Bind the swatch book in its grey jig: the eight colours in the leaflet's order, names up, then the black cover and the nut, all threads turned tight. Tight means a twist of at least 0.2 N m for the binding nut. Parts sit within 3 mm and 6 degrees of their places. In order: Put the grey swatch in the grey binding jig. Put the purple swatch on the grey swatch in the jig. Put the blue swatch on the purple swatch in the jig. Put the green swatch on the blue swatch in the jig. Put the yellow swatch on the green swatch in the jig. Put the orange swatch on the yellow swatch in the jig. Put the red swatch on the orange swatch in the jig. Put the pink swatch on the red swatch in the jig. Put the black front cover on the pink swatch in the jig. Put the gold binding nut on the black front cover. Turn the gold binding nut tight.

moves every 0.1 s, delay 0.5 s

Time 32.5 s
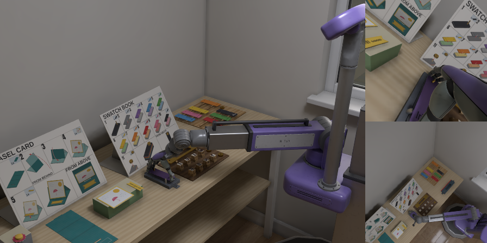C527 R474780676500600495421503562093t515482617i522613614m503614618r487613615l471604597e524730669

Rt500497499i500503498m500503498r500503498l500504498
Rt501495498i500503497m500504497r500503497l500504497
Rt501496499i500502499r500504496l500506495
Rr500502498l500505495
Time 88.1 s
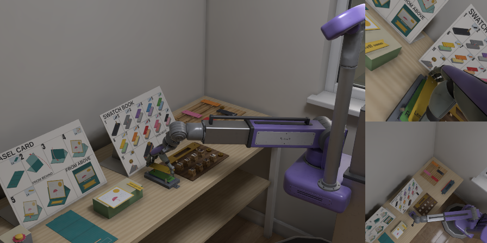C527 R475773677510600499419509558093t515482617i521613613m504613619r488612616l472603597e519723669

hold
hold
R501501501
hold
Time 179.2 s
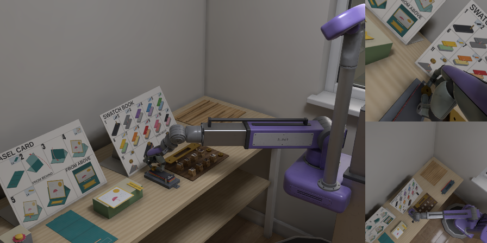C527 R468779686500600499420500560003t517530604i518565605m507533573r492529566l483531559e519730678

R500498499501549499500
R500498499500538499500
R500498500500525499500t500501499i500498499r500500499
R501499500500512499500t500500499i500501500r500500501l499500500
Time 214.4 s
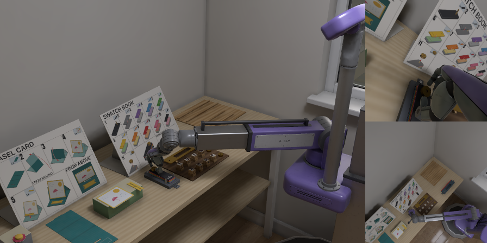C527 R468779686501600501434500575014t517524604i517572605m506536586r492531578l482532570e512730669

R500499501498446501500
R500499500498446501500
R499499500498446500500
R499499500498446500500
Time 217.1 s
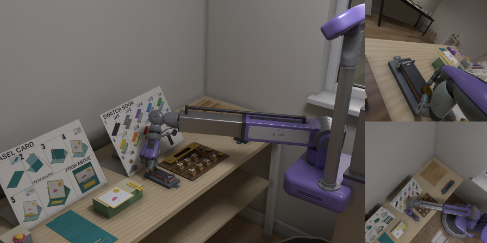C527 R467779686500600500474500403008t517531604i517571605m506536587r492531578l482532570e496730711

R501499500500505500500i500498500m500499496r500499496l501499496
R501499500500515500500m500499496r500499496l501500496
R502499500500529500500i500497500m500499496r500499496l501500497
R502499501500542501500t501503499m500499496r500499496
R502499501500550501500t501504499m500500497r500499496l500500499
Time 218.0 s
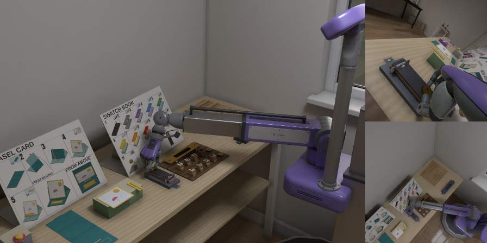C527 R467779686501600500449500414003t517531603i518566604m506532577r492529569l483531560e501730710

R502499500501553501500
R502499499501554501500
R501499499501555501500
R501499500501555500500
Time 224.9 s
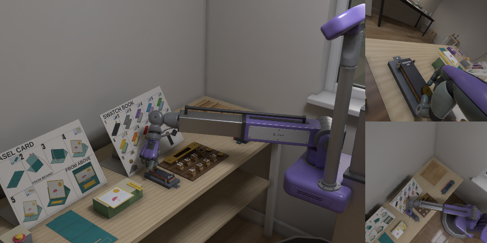C527 R467779686500600499475499403009t517529603i517571605m507534582r492530574l483531566e496730711

Rm500500497l500501499
Rr500500497
Rm500500498r500500497
hold
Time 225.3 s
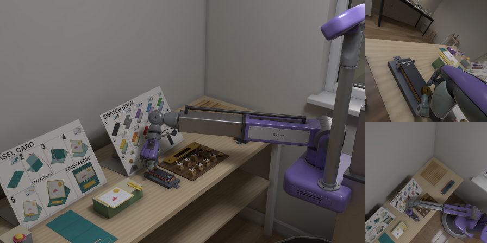C527 R467779686500600499475499403008t517529603i517571605m507532577r492529570l484530561e496730711

hold
Rr500501498
hold
hold
Rr499500498
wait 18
Rt501502500
hold
hold
Rt500502499
hold
hold
R501498501500501501500
R501498501500510501500
R502499501500522500500
R502499501500536500500
R502499501500547500500t500502500
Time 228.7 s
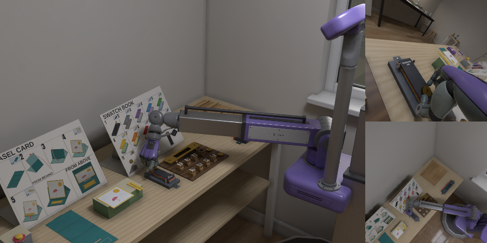C527 R467779686500600499475499403007t518529604i517571605m507532573r492529566l483531558e496730711

R503498501500552501500
R503498500500553501500
R502499499501554501500t500503499i500497500
R502498500501554501500
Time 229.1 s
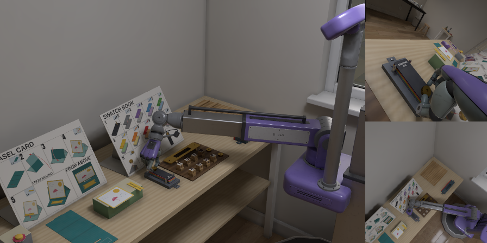C527 R467779686500600499456500410006t518530603i517569605m507532573r492529566l483531558e500730710

R502498500501554501500
R502499499501554501500t501503499i500497499
R501499499501553501500
R501499499501554501500
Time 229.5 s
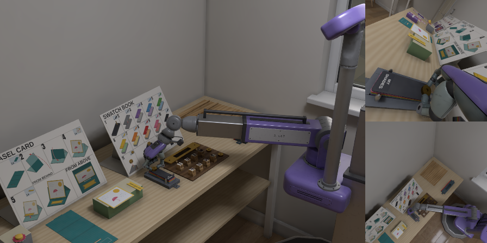C527 R468779686501600499411500454004t517530604i518567604m507532573r492529566l483531558e515730701

R501499499502554500500t501504499
R500499499502554500500
R500498499501554500500
R500498499501554500500
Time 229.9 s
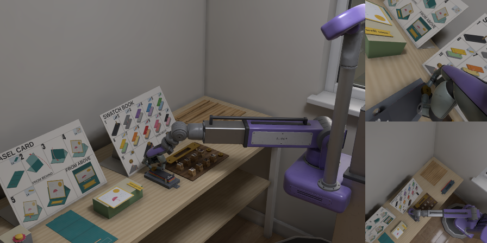C527 R468779686500600499406501535003t517531603i518566604m507532573r492529566l483531558e521730684

R500499499501555499500
R500499499501552499500
R500499500500544499500
R500498500500532499500t501503499r500500499
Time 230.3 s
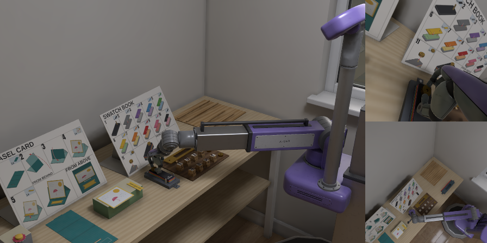C527 R468779686499600500455500590003t517531604i518566604m507532573r492529566l483531558e511730668

R500498500500518499500t500501500i500499500l500500501
Rt500499500i500501500r500500499l499500500
R501499501r499500500l501500500
Rt500499500i500501500r499500500l501500500
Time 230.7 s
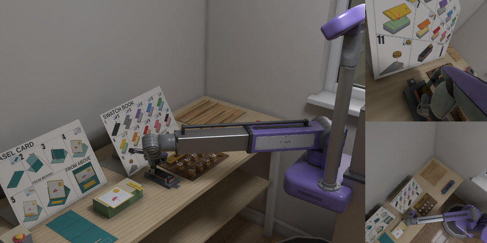C527 R468779685499600501519500598003t517531604i518566604m507532573r492529566l483531558e492730662

Rt501499500i500501500r500501500
Rt500496501i499503500r500500499
Rt500495500
Rt500495500i500502500m500500502r500500502l500500502
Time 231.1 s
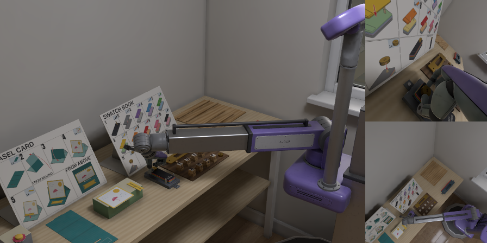C527 R468779685500600501547499588004t517530604i518566605m507532573r492529566l482531559e483730663

Rt500498499i500501500m500502508r500501507
Rm500502509r500501507l500500506
Ri500501501m500503509r499501507l500501507
Rm499502507r499501505l500501507
Rm500501503r500501504l500501506
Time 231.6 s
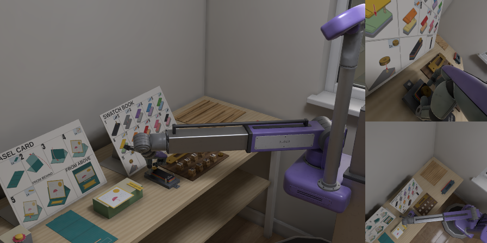C527 R468779685500600501547499588011t517525604i517570605m507532573r492529566l482531558e483730663

Rm500501502
Rm500501502
R501498500500495500500l500501502
R501497501500485500500
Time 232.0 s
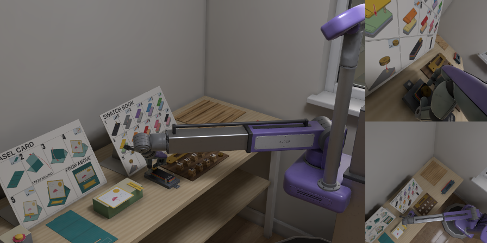C527 R468779685500600501547499588014t517524604i517571605m507535583r491530575l482531565e483730663

R501497501500471500500l500500501
R502497501500458500500
R502497501500450501500
R502498501500447501500
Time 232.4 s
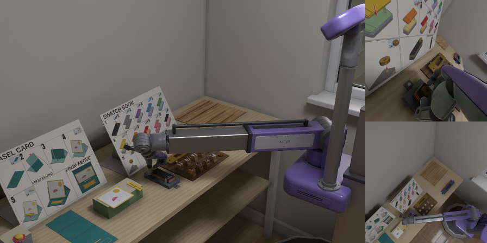C527 R468779685500600501547499588014t517524604i517571606m506536586r492531578l482532569e483730663

R501498501500446501500
R501498501500446501500
R501498501499446501500
R501499501499446501500
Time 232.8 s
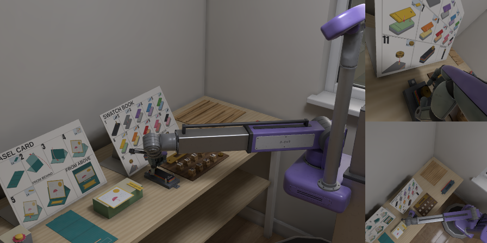C527 R468779686501600501503499600015t517524604i517571606m506536587r492531578l482532570e493730662

R501499501499446501500
R500499501499447501500
R500498501499447501500
R500498501499447501500
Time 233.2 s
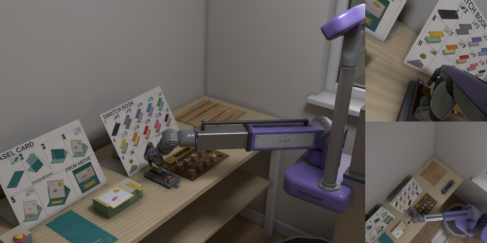C527 R468778686501600501435500576015t517524604i517571606m506536587r492531578l482532570e512729669

R500499501498446501500
R499499501498446500500
R499499501498447500500
R499499500498446500500
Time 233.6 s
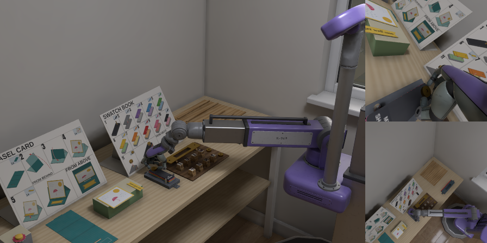C527 R468779686501600501402501519015t517524604i517571606m506536587r492531578l482532570e521729685

R500500500498452500500
R500500500498462500500
R501500500499475499500
R501499500499488499500
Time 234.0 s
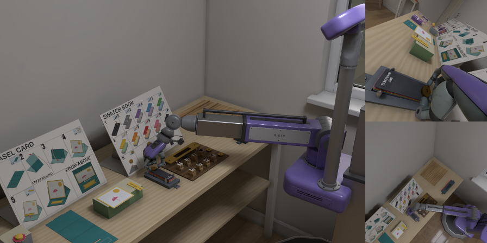C527 R468779686500600501420501440015t517524604i517571606m506536587r492531578l482532570e515729701

R501499500
hold
Ri500499499
Rt501502500
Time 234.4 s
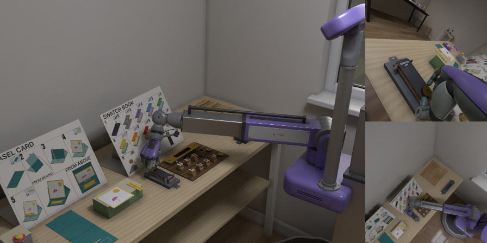C527 R467779686499600500469499405015t517524604i517571606m506536587r492531578l482532570e499730710

Rt501505500
hold
Rt500503500
Rt500502500
hold
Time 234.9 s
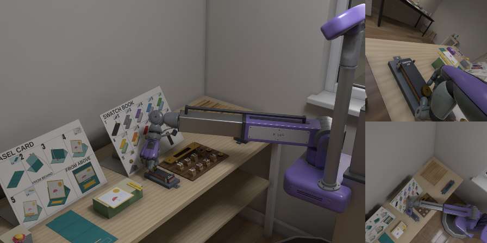C527 R467779686500600499475499403015t517524604i517572606m506536587r492531578l482532570e496730711

Rt500501500
Rt500502500
hold
Rt500498500i500498500m500500499
Rt500501499i501495499m500499496r500499496l501500497
Rm500498496l502499496
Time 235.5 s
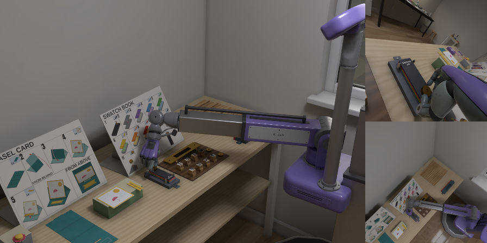C527 R467779686500600499475499403009t518530604i517571605m506536587r492531578l482532570e496730711

Rt500503499i500496499m500498496r500499496
Ri500497499m500498496r500499496l501499496
R501499500500501500500t500503499m500498496r500499496l501499496
R501499500500510500500m500499496r500499496l501499496
R501499500500521500500t500503499i500497499m500499496r500499496l501500497
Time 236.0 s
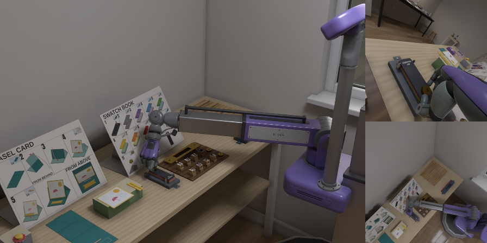C527 R467779686500600499475499403007t518530604i518568605m506535584r492531576l482532568e496730711

R502499501501535500500m500499496r500499496
R502499501501546500500t501503499m500500497r500499496l500501498
R503498501500552501500t501504499m500500497
R502498501500553501500r500500497
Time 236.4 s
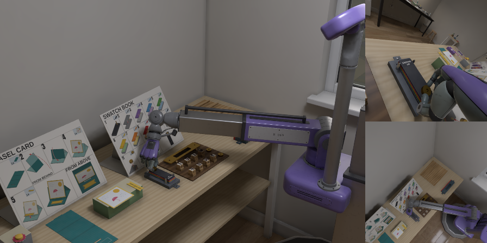C527 R467779686500600499473499404004t518531603i518567604m506533579r492530572l483530563e496730711

R502499500501553501500m500500498
R502499500501553501500
R502499499501553501500
R502499499501551501500
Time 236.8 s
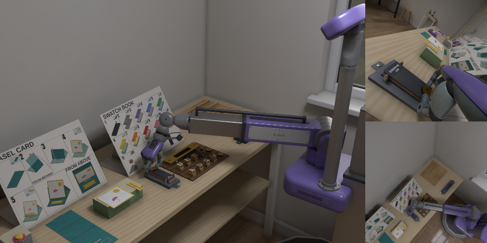C527 R467779686501600500428501430003t517532603i518566604m507532575r492528568l483531560e507730707

R501498500501543501500
R501498500502532501500t501503499
R500498501502518501500t500501500i500499500r500500499
Rt500500499i500501500r500500501
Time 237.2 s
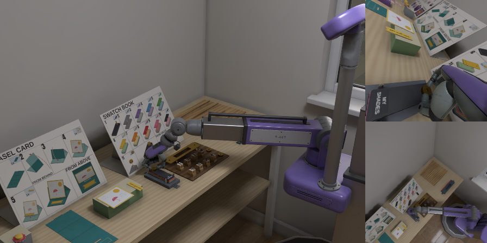C527 R468779686501600499400501497003t517532603i518566604m507532573r492529567l483531559e520730693

R501499501t500500499r499500500
Rt500499500i500501500r500500499
Ri500501500r500500499
Rt500496501i499503500
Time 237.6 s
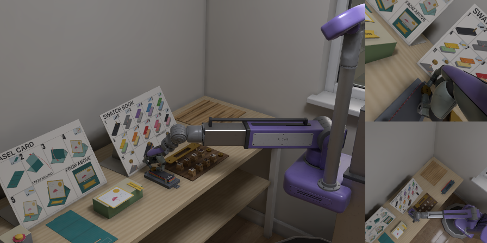C527 R468779686499600500413499549003t517531604i518566604m507532573r492529567l483531559e520730679

Rt500496500i499504500
Rt500496500i500502500m500501504r500500503l500500502
Rm500502508r499501506
Rt500498500m500502510r499501506l500499506
Rm500503508r499502506l500501509
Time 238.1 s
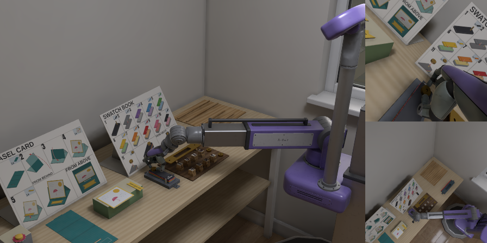C527 R468779686499600501414499551006t516530604i518568605m507532573r492529567l483531559e520730677

Ri500500501m500502506r500502505
Rl500501503
Rl500501502
Rm500501501l500501502
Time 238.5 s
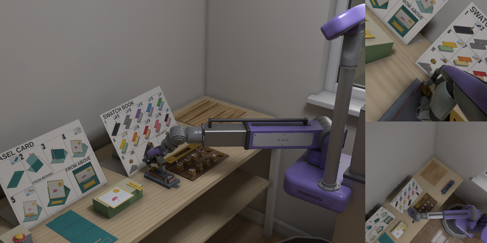C527 R468779686499600501414499551012t516525604i517571605m507534578r492529572l483531561e520730677

R501498500500495500500
R501497500499485500500
R501497500499472500500
R500498501500459500500l500500501
R500498502500451500500
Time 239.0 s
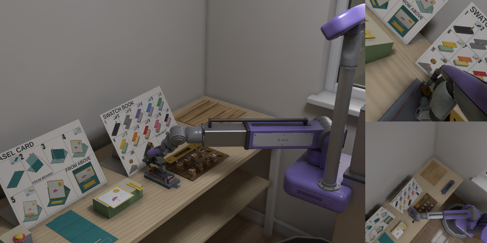C527 R468779686499600501414499551014t517524604i517571606m507536586r491531578l483532568e520730677

R500498502499447500500t501500500
R499498501499447500500
R499499501499447500500
R499499500498447500500
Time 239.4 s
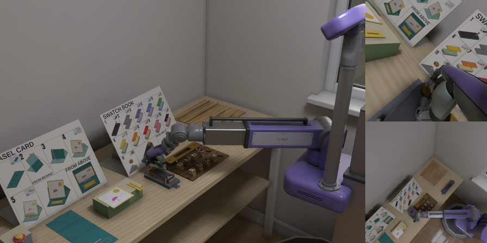C527 R468779686500600500405500533015t517524604i517571606m507537586r491531578l482532569e521730682

R500500500498447500500
R500500500498451500500
R500500500499461500500
R500500500499475499500
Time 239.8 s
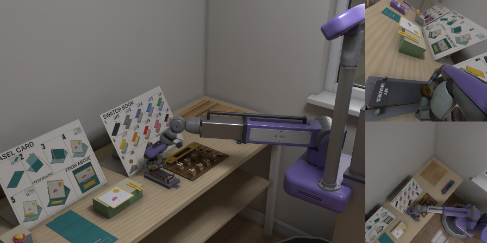C527 R468779686500600501407500463015t517524604i517571606m507537586r491531578l482532570e518729698

hold
Rt500504500i500496500
Rt500505500i500495499
R501499501500500500500i500495499
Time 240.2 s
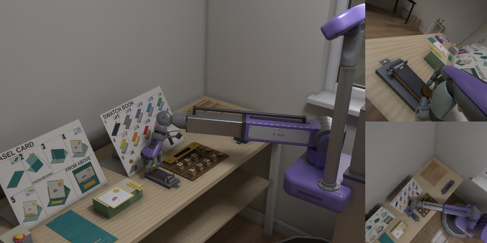C527 R467779686499600500447500415015t517524604i517571606m507537586r491531578l482532570e502730709

Rt500503500i501495499
Ri500500501
Rt500502500i500501500
Rt500503500
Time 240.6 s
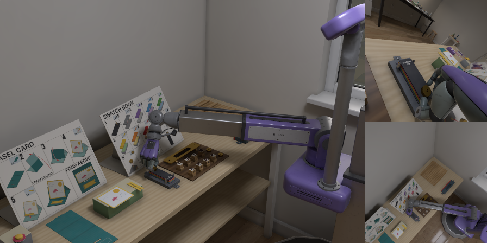C527 R467779686500600499475499403014t517525604i517570606m507537586r491531578l482532570e496730711

R501499500t500503500
Rt500499499i500498499
Rt501501498i501495498m500499498r500499497l500500499
Rt501503498i501494498m500498496r500499496l501499496
